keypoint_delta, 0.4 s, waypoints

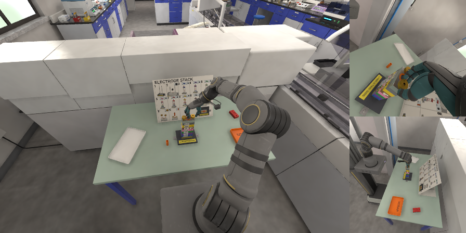R 100 553 506, 1 100 1, -100 1 -3, 25, tips 13 21 104, 20 58 105, 5 58 105. Base. Head -8 48. Camera 762, 0 74 67, 100 0 0

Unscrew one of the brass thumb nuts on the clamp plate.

R502500499485501458516501540t500501500i500500500m500500500 B500501499
